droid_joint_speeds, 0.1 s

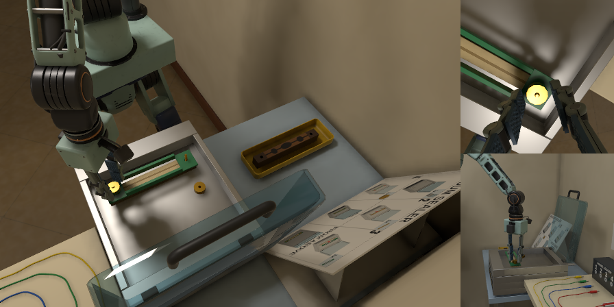R joints 12 20 -19 120 10 42 106, 386 -194 168, 0 1 -100, 60 -80 -1, 37. Torso joints 363. Base. Camera 820 -252 805, -43 39 -81, 63 77 4

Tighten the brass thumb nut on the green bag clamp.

[0.31, -0.06, 0.41, 0.01, -0.30, -0.01, -1.98, 0.73, 0.000, 0.000, 0.000, 0.00]
